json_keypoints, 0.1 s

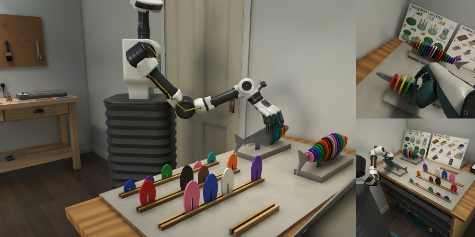R 637 -193 122, 23 21 -95, 71 -70 2, 32, tips 15 15 124, 15 77 125, 6 45 63, -10 43 56, -22 41 51. Base. Camera 351 -1474 439, -12 97 -22, 99 12 -1
{"arm": {"points": [609.5, -218.7, 235.9, 619.1, -175.1, 121.5, 655.8, -211.4, 122.5], "thumb": [15.2, 14.8, 124.0], "index": [14.8, 77.5, 125.3], "middle": [6.3, 45.4, 62.6], "ring": [-10.2, 42.7, 56.1], "little": [-21.8, 41.3, 50.8]}, "base": [0.0, 0.0, 0.000]}

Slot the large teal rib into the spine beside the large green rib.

{"arm": {"points": [609.2, -218.3, 248.0, 616.7, -172.5, 133.6, 657.8, -213.1, 134.6], "thumb": [15.2, 9.8, 124.0], "index": [14.8, 83.5, 125.3], "middle": [6.3, 44.3, 65.6], "ring": [-10.2, 41.7, 58.1], "little": [-21.8, 40.3, 51.8]}, "base": [0.0, 0.1, 0.000]}
